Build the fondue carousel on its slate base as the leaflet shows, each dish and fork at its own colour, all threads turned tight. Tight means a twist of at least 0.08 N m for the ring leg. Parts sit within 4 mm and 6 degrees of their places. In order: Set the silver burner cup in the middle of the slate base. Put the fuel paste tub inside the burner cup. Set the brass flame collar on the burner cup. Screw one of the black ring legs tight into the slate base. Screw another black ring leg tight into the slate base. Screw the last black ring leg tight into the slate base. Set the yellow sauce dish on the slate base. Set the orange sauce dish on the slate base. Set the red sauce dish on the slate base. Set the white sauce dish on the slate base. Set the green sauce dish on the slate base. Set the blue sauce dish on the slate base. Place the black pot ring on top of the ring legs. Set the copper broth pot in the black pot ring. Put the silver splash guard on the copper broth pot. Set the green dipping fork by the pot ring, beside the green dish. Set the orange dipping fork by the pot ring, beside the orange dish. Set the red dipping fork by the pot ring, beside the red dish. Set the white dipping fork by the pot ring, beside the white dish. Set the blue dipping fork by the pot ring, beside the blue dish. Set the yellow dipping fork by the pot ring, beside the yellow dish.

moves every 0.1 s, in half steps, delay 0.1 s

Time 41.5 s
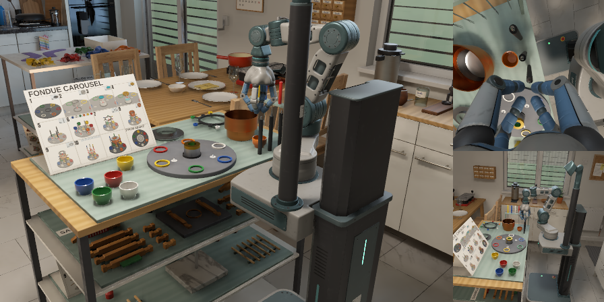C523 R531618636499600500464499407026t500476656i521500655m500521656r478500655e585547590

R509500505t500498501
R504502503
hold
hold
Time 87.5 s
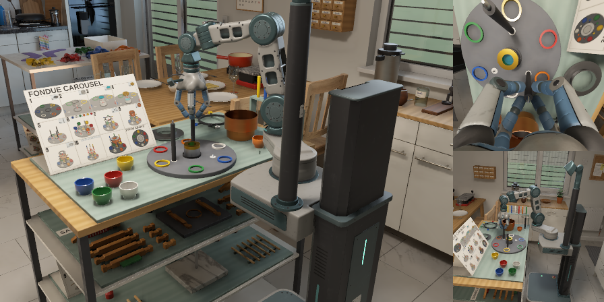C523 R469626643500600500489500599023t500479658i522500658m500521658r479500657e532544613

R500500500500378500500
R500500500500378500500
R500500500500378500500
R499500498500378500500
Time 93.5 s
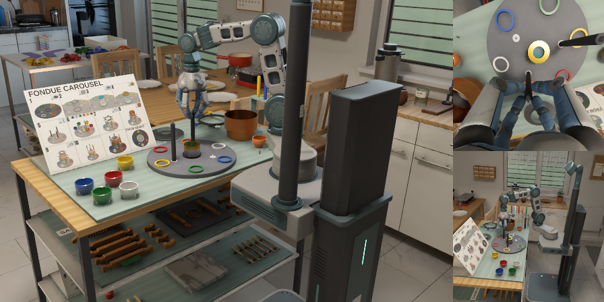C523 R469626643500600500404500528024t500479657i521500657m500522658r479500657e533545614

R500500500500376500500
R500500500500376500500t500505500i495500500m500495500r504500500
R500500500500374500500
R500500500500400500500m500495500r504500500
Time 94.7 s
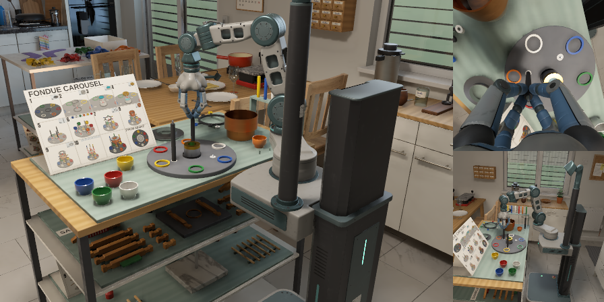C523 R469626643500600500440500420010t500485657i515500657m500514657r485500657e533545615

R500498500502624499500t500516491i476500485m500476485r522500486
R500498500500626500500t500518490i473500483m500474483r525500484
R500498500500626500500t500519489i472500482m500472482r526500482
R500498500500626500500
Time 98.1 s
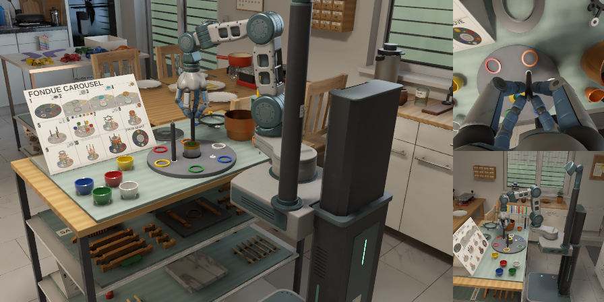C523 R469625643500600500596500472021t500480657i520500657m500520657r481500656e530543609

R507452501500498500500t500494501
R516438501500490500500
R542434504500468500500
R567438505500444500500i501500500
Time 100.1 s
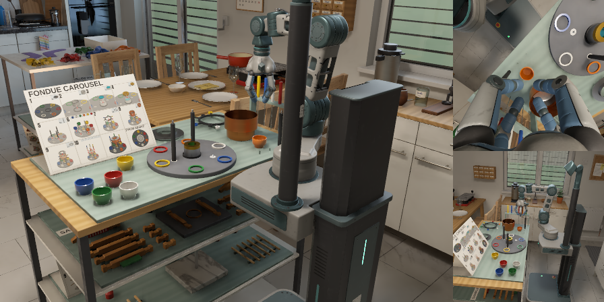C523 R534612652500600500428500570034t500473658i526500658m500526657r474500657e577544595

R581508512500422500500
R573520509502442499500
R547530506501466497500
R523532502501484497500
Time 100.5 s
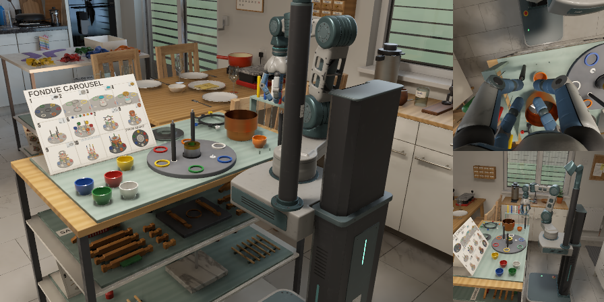C523 R551613655499600500402499521034t500473658i526500658m500526657r474500657e582543590

R507524501
R503514501500498500500
R500506500
hold
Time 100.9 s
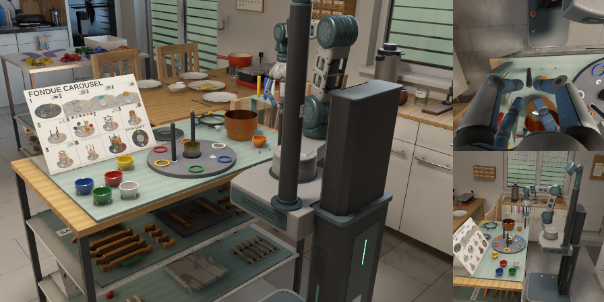C523 R554618655500600500401500513034t500473658i526500658m500526657r474500657e583543590

hold
hold
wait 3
R500510500
R501522497
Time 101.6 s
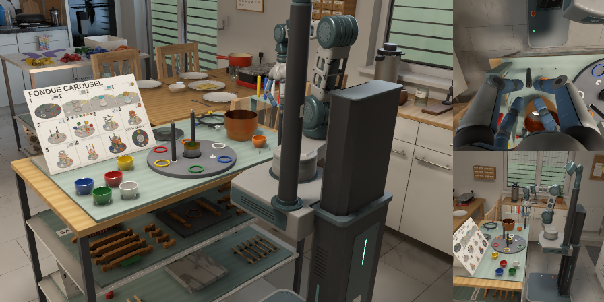C523 R554619655500600500401500513034t500473658i526500658m500526657r474500657e583543590

R501538497e505498506
R501548497t500506500i494500500m500495500r505500500e505498511
R501544497
R499530498t500506500i494500500m500495500r505500500
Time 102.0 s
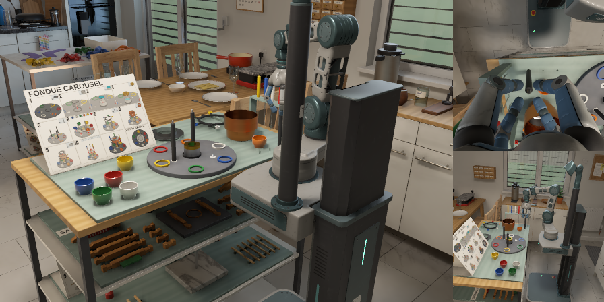C523 R554626655500600500401500513033t500474658i525500658m500526657r474500657e583543591

R499514498t500506500i494500500m500495500r505500500
R500504500t500506500i494500500m500495500r505500500
Rt500506500i494500500m500495500r505500500
Rt500506500i494500500m500495500r505500500
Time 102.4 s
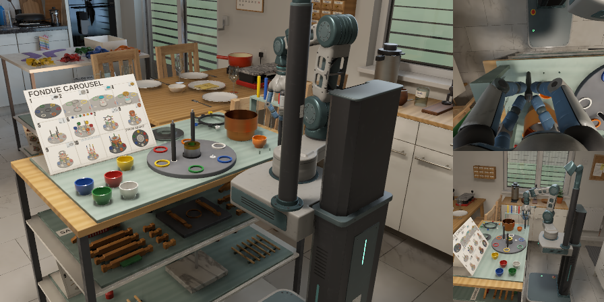C523 R554630654500600500401500513018t500483658i518500658m500520658r481500658e583543592

Rt500506500i494500500m500495500r505500500
Rt500505497i493500496m500494497r506500497
Rt500511493i482500489m500483490r517500490
R500496500t500518488i472500481m500473482r527500482
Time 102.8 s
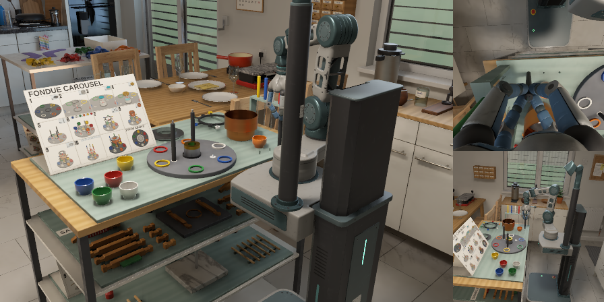C523 R554630655500600500401500513012t500486659i515500659m500517659r483500658e583543592

R500484500t500519488i471500480m500471481r528500481
R493466495500498500500
R482450486500492500500
R461444475500474500500r527500482
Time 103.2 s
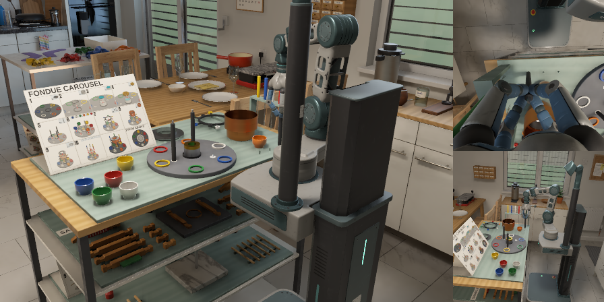C523 R554627654500600500401500512010t500487657i513500657m500516657r485500657e583543591

R439450461500450500500
R422468454500428500500
R415488453500414500500
R411504454500408500500
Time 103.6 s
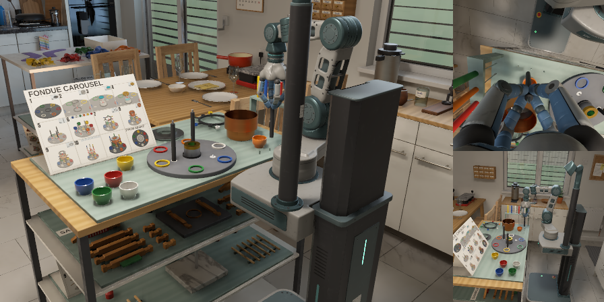C523 R542617647500600501402500480010t500487657i513500657m500516657r485500657e585544589

R409508455498406501500
R409506455498406501500
R410500457500408500500
R410492457500408500500
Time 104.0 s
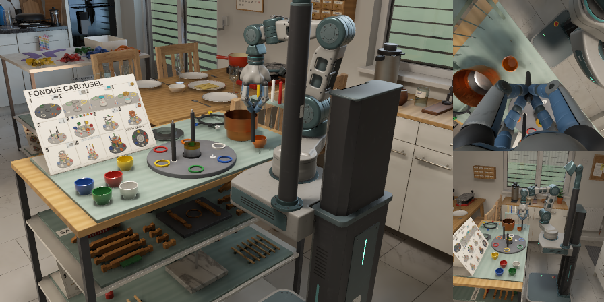C523 R524618638500600500435500424010t500487657i513500657m500516657r485500657e582544596

R410488457498408501500
R411486459498408501500
R411490459500410500500
R416498461500424500500
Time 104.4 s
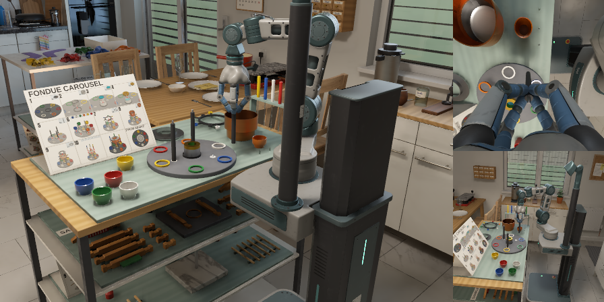C523 R505616629500600500496500400010t500487657i513500657m500516657r485500657e572543603

R427512464499444503500
R447524474499466503500
R471528485499484503500
R488524495500494500500
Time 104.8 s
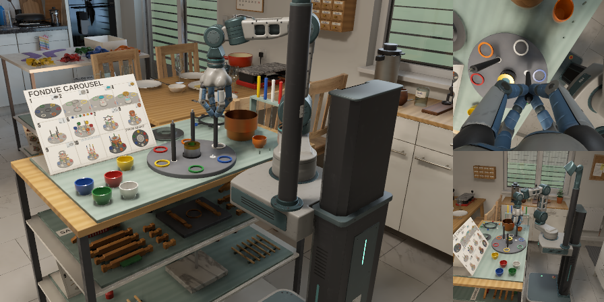C523 R490618621500600500539500408010t500487657i513500657m500516657r485500657e560543607

R497516499
R500508500
hold
hold
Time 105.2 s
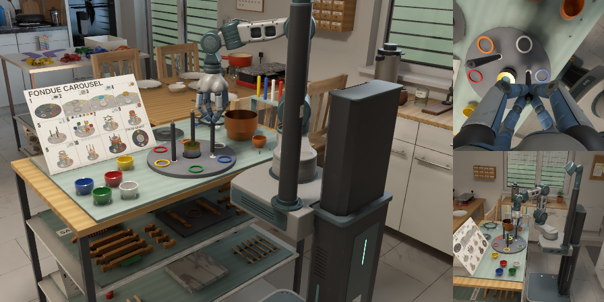C523 R488622621500600500541500409010t500487657i513500657m500516657r485500657e558543607

hold
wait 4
R501502497
R503504496
R503506496
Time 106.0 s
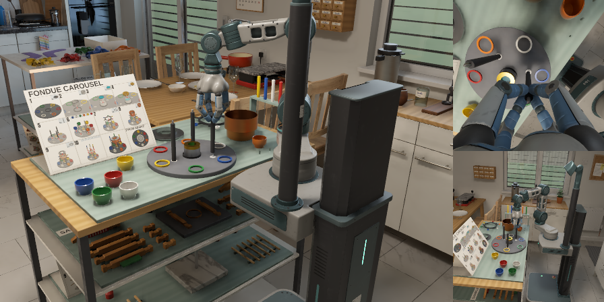C523 R488622620500600500541500409010t500487657i513500657m500516657r485500657e558543607

R500508500
R500510500
R500510500t500517490i472501481m500471481r527501482
R499510503i472501481r527501482
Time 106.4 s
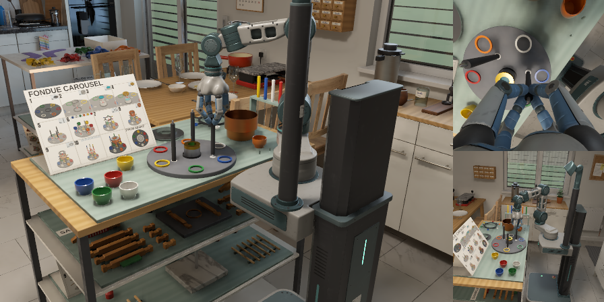C523 R489624620500600500541500409010t500487657i513500657m500516657r485500657e558543607

R498510505i472501481r527501482
Ri472501481r527501482
Ri472501480r527501482
Ri472501481r527501482
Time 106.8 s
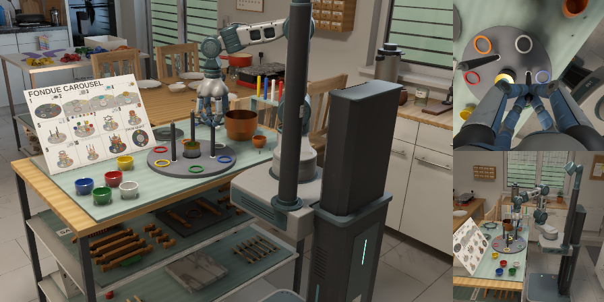C523 R488625621500600500541500409010t500487657i513500657m500516657r485500657e557543607

Ri472501481r527501482
Ri472501481r527501482
Ri472501481r527501482
Ri472501481r527501482
R500498500501526502500i472501481r527501482
R502498499501574502500i472501481r527501482
R502500499500610500500i472501481r527501482
R502500499500624500500i472501481m500471480r527501482
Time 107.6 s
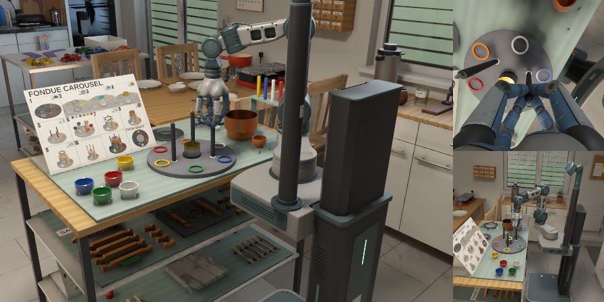C523 R488625621499600500519500402010t500487657i513500657m500516657r485500657e558543607

R501500497500626500500i472501481r527501482
R501500497500626500500i472502481r527502482
R499498498500624500500i472502481m500471481r527502482
R499498498499624498500i472502481r527502482
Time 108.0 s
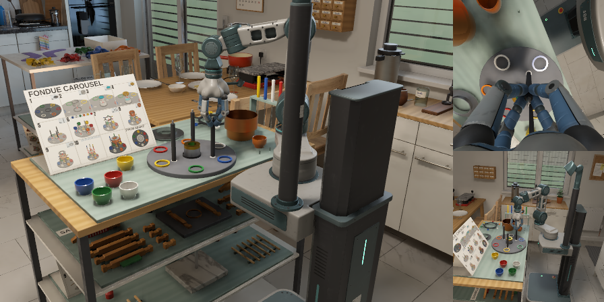C523 R489626620500600501436500423009t500487657i513500657m500516657r485500657e558543607

R499500498500626500500i472502481r527502482
R499500498500626500500i472502481r527502482
R499500498500626500500i472502481r527502482
R499500498500624500500i472502481r527502482
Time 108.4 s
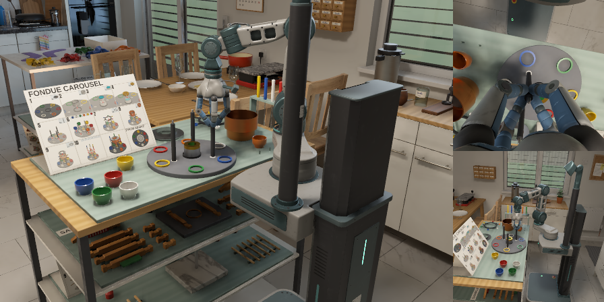C523 R489626620500600501400500502009t500487657i513500657m500516657r485500657e557543607

R499500498500624500500i472502481r527502482e501498506
R498500501500626500500i472502481r527502482
R500500500498626501500i472502481r527502482
R498500501498626501500i472502480r527502482
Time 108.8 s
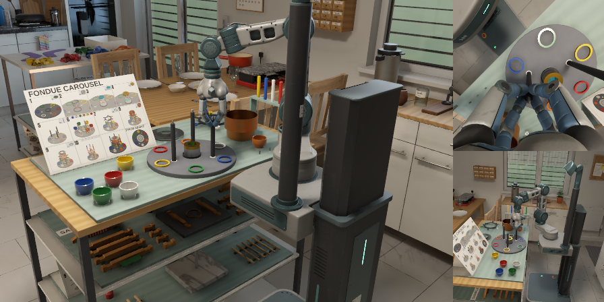C523 R488626620500600500439500579010t500487657i513500657m500516657r485500657e557542608

R498500501500626500500i472502481r527502482
R498500501500626500500i472502481r527502482
R498500501500624500500i472502481r527502482
R501500502500624500500i472502481r527502482
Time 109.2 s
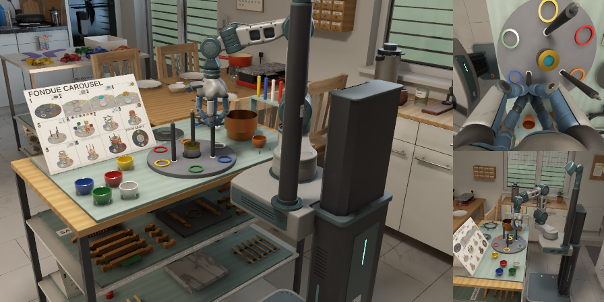C523 R488626620500600500524500597009t500487657i513500657m500516657r485500657e556542608

R501500502500626500500i472502481r527502482
R501500502500626500500t500517490i472502481r527502482
R501500502500598500500i472502481r527502482
R500500500500552500500i472502481r527502482
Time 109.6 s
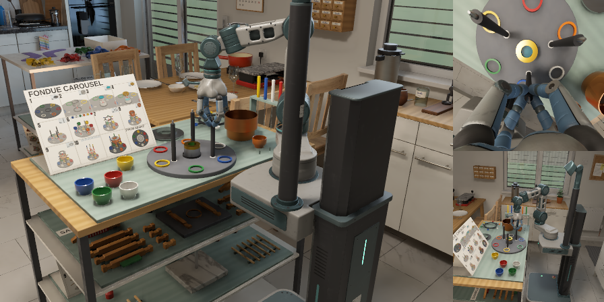C523 R488626620500600500591500542009t500487657i513500657m500516657r485500657e557542607

Ri472502481r527502482
Ri472502481r527502482e498504487
Ri472502481r527502482e498506479
Ri472502481r527502482e497508475
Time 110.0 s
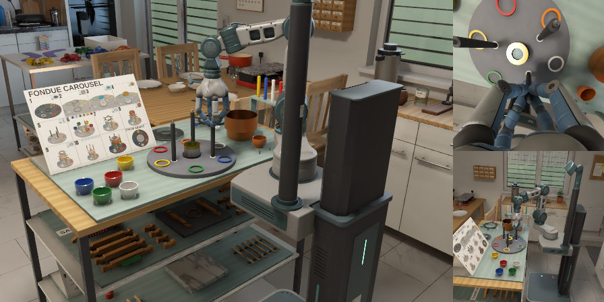C523 R488626620500600500598500521010t500487657i513500657m500515657r485500657e556543607

Ri472502481r527502482e495508476
Ri472502481r527502482e493508472
Ri472502481r527502482e493508468
Ri472502481r527502482e491510464
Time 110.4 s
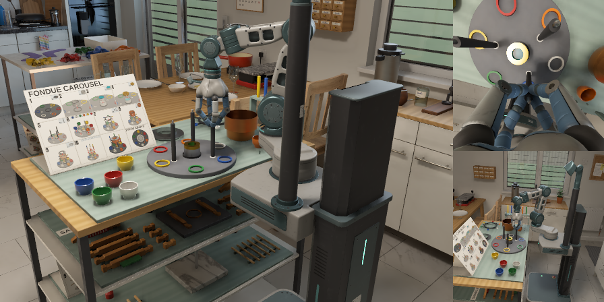C523 R488626620500600499598500521010t500487657i513500657m500516657r485500657e556544601

Ri472502481r527502482e489510463
Ri472502481r527502482e487510460
Ri472502481r527502482e483508457
Ri472502481r527502482e480508454
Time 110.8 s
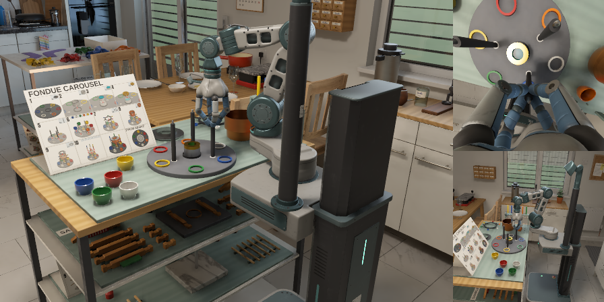C523 R488626620500600499598500521010t500487657i513500657m500516657r485500657e553546593

Ri472502480m500471480r527502481e477508453
Ri472502480r527502481e475506452
Ri472502481r527502482e472504451
Ri472502481r527502482e470504452
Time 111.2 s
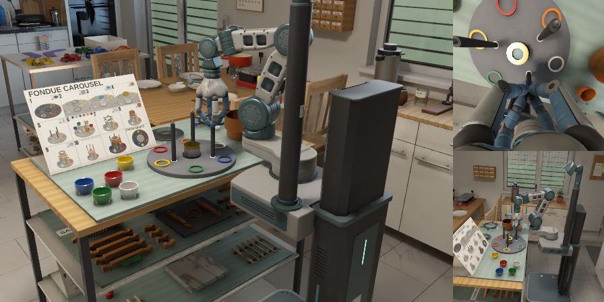C523 R488626620500600499598500521009t500487657i513500657m500516657r485500657e549548584

Ri472502481r527502482e466504454
Ri472502481r527502482e465500455
Ri472502481r527502482e461498457
Ri472502481r527502482e459498458
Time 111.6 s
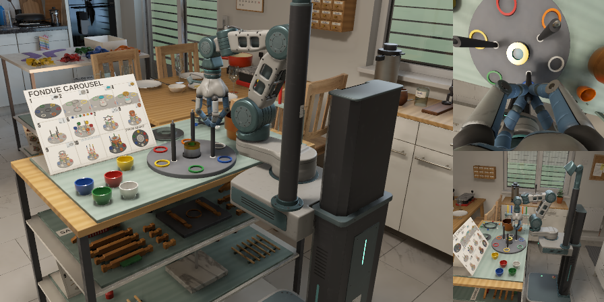C523 R488626620500600500598500521009t500487657i513500657m500516657r485500657e542548574

Ri472502481r527502482e458496460
Ri472502481r527502482e458494465
Ri472502481r527502482e459492466
Ri472502481r527502482e458492469
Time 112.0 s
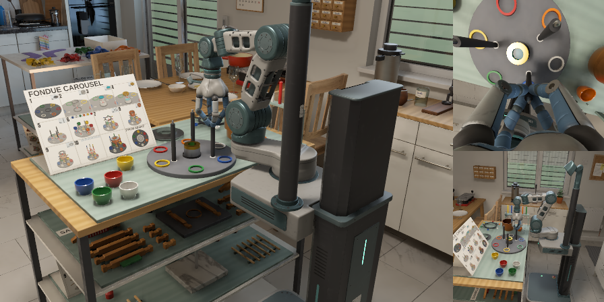C523 R488626620500600499598500521009t500487657i513500657m500516657r485500657e533547566

Ri472502481r527502482e460492473
Ri472502481r527502482e462492476
R500500500500510500500t500513493i478502486m500477486r521502487e464492480
R500500500500550500500t500504498i492501496m500492496r507501496e471492485
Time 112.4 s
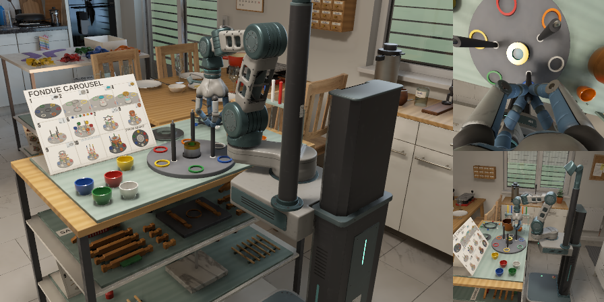C523 R488626620500600500598500521009t500487657i513500657m500516657r485500657e525546560

R501500502500588500500t500499500i501500500m500501500r499500500
R501500502500570500500t500497500i503500500m500503500r497500500
R500500500502530499500t500495500i505500500m500505500r495500500
Rt500493500i507500500m500506500r494500500
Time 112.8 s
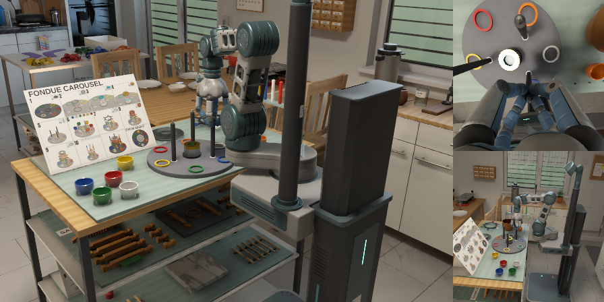C523 R488626620500600499598500479014t500485657i515500658m500518657r483500657e520545558

R500500500500500500500m500504500
R500500500i503500500m500501500r499500500
Rt500499500
Rr501500500
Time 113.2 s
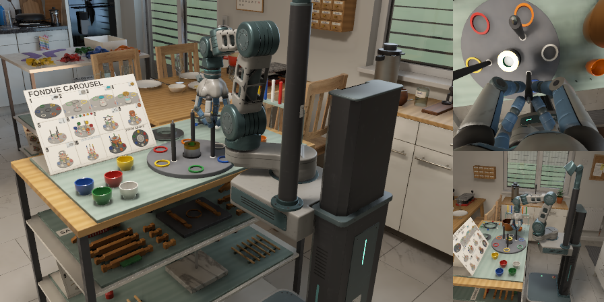C523 R488626620500600500597500476025t500479657i521500658m500523657r477500657e520545558

R500500500500472500500
R500500500500426500500
R502500499500390500500
R501500497500376500500
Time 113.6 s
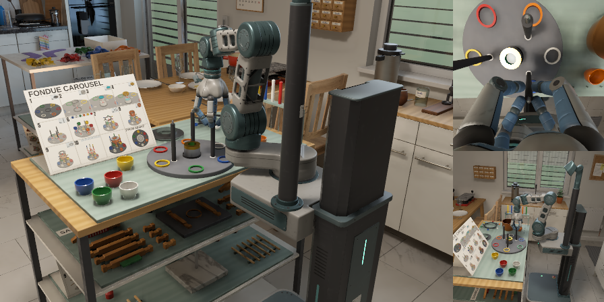C523 R488626620500600500600500499025t500478657i521500657m500522657r478500657e521545558

R502500499500374500500
R500500500500374500500
R500500500500376500500
R502500499500376500500
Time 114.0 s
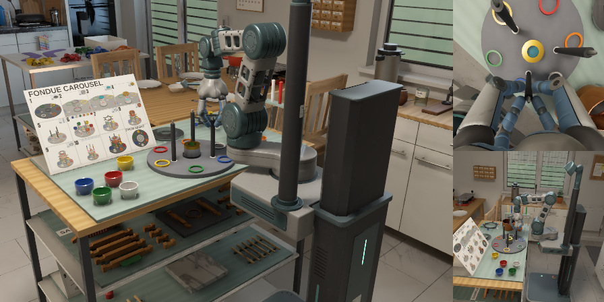C523 R488626620500600500563500577025t500478657i521500657m500522657r478500657e526546560

R503500501500376500500
R501500502500374500500
R501500502499374498500
R500500500499374498500
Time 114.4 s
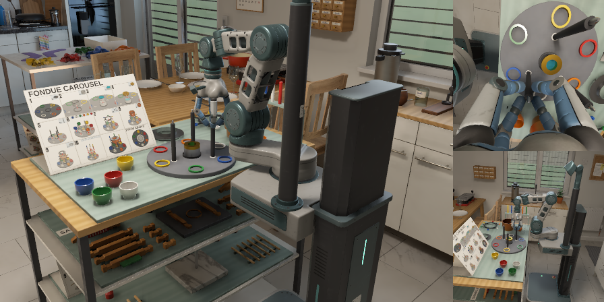C523 R488626620500600500480500598025t500478657i521500657m500522657r478500657e532547564

R500500500500376500500
R500500500498376501500
R500500500500374500500
R500500500500374500500
